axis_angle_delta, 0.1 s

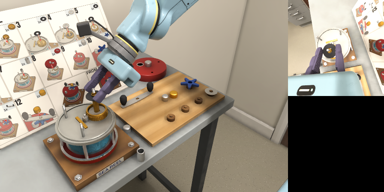R 543 321 152, 8 78 -62, 100 -10 1, 34. Camera 137 515 449, 62 -52 -59, -65 -76 -1

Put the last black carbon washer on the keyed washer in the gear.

position: 0.0 0.0 -0.6; gripper: 0.0
